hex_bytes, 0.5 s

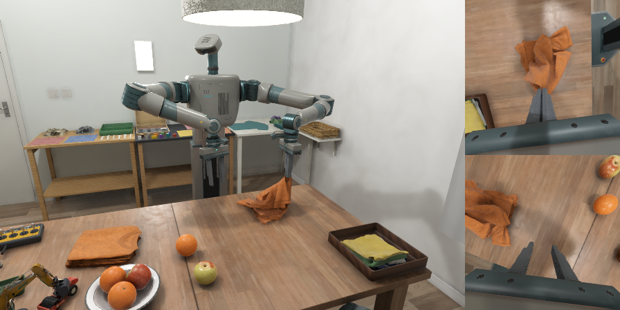R -71 532 1210, 8 99 -11, -85 1 -53, 48. L 270 523 1277, 0 100 0, -33 0 94, 2. Base. Camera 712, 0 32 95, 100 0 0

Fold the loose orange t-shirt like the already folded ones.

81F6668AA7DE73999DA0E61A7F6989800800800FFF800800800
